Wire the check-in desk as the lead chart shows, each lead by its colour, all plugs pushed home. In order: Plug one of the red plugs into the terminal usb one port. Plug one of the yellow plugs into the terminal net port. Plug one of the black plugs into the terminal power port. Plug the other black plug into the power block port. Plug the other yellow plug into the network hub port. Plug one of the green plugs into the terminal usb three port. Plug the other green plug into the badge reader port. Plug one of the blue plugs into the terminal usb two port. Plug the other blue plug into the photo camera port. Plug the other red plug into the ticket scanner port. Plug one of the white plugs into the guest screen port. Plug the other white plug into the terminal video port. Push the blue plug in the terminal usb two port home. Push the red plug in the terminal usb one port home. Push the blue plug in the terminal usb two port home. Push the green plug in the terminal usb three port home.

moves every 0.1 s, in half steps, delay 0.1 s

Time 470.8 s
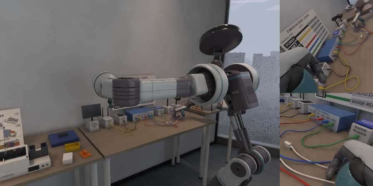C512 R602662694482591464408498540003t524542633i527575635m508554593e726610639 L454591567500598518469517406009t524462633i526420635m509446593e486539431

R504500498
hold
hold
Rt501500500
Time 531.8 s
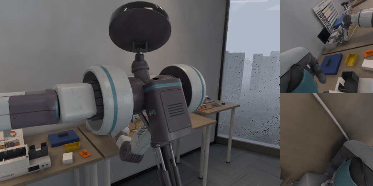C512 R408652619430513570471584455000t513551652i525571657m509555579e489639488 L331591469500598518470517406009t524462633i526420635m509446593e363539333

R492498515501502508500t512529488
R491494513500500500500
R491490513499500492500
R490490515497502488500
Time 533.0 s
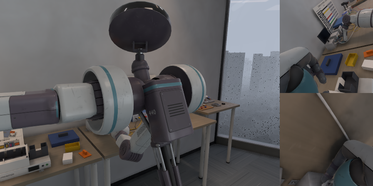C512 R408652620430515569472584453000t512551651i525571657m509555579e488638490 L331590469500598518470517406009t524462633i526420635m509446593e363539333

R498498504t512528489e508502505
R495496506t511517494i503475490m500500504e513506507
R493494507t510499500i500494496m500498509e513506511
R493492505t508488502i499509500m500499509e511504509
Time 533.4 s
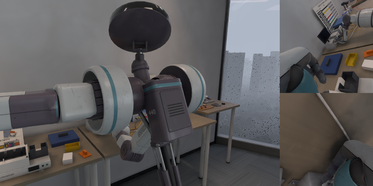C512 R408652620430515570472584453000t512550651i524571657m509555581e490639491 L331591469500598518470517406009t524462633i526420635m509446593e363539333

R496490504t509486502i499511499m499500509
R500492502t509486502i500508499
R510496499t507486502i500503498m500501506
R525494492t506487502i500500498m500501506
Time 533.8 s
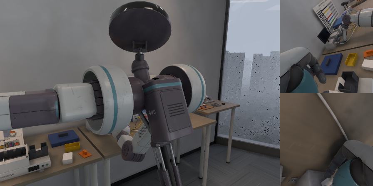C512 R408650620430514570472584454007t521541652i523582655m508554591e491640491 L331591469500598518470517406009t524462633i526420635m509446593e363539333

R548484479t503491501m500501505
R568470465t498501500i500498499m500500501
R575454451t497505500i500498501m500499498
R574442445t497506500i500498501
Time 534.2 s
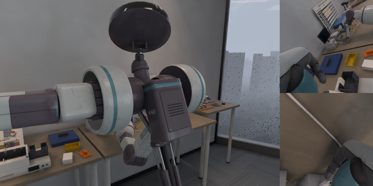C512 R420646615430514570471584454016t524532653i523581653m508555596e495643486 L331591469500598518470517406009t524462633i526420635m509446593e363539333

R568436443t498504500m500500498e501512454
R562438444m500500499e490504457
R551444451m500500499e489500465
R540454462e492500475
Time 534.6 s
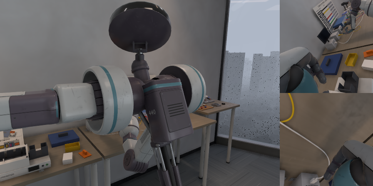C512 R434633602430514570471584454010t521537654i523579655m508554593e495646476 L331591469500598518470517406009t524462633i526420635m509446593e363539333

R527470475e493500485
R516484485e495500491
R507492495
hold
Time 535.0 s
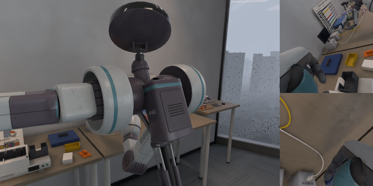C512 R439627597430514570471584454010t521537654i523579654m509554593e494646473 L331591469500598518470517406009t524462633i526420635m509446593e363539333

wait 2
B500499500
B500496500
B500493500
B500490500
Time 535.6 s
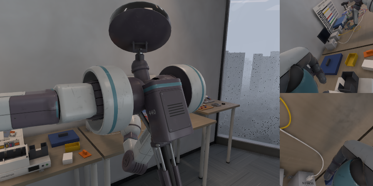C512 R440626598430514570471584454010t521537654i523579654m509554593e494646473 L331591469500598518470517406009t524462633i526420635m509446593e364539334

B500488500
B500485500
B500483500
B499480500
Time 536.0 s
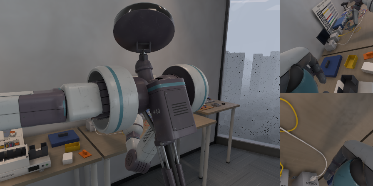C512 R445626601430514570471584454010t521537654i523579654m509554593e500646477 L336591473500598518470517406009t524462633i526420635m509446593e370539338

B499478499
B500476499
B500474500
B499471500
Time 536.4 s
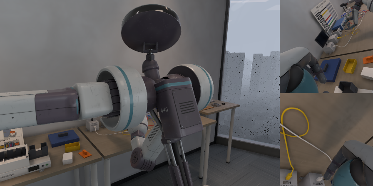C512 R452626606430514570471584454010t521537654i523579654m509554593e507646481 L343591478500598518470517406009t524462633i526420635m509446593e376539342

B499469500
B500468500
B500467500
B499465499
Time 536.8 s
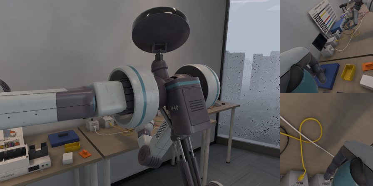C512 R465626614430514570471584454010t521537654i523579654m509554593e521646490 L356591486500598518470517406009t524462633i526420635m509446593e390539351

B499463499
B500462500
B500462500
B499461500
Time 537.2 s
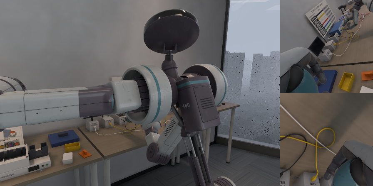C512 R478626623430514570471584454010t521537654i523579654m509554593e534646499 L369591495500598518470517406009t524462633i526420635m509446593e403539360

B499460500
B499460500
B499460499
B499460499
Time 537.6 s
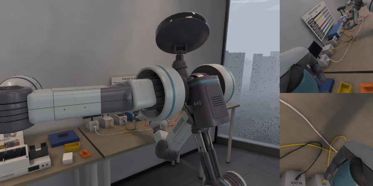C512 R491626631430514570471584454010t521537654i523579654m509554593e545646507 L382591504500598518470517406009t524462633i526420635m509446593e414539368

R500500500 B500460500
B500461500
B499462500
B499462499
